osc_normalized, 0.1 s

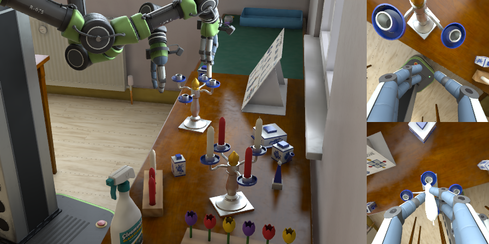R 550 304 992, 0 0 -100, 4 -100 0, 4, tips 0 -10 145, 12 11 146, -12 11 146. L 420 185 916, 0 0 -100, 66 -75 0, 24, tips 0 21 145, 12 -20 147, -12 -20 147. Base. Camera 1174 -1132 1578, -40 79 -47, 89 45 0

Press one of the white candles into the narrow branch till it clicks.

[0.000, 0.000, 0.000, 0.000, 0.000, 0.000, 1.00, 0.000, 0.000, 0.000, 0.000, 0.000, 0.000, 0.000, 0.000, 0.000, 0.000, 0.000, 0.000, 0.000, 0.000, 0.000, 0.62, 0.000, 0.000, 0.000, 0.000, 0.000, 0.000, 0.000, 0.000, 0.000, 0.000, 0.000, 0.000]
